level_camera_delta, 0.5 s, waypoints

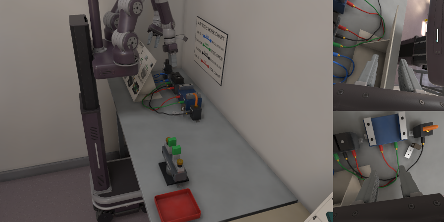R 48 625 1536, 14 99 -8, 30 -12 -95, 42. L -82 591 1775, -20 72 -67, -82 -49 -29, 42. Base. Camera 897, 1 53 85, 100 -2 0

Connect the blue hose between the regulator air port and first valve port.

R500500500500500500500 L461561487500501500500
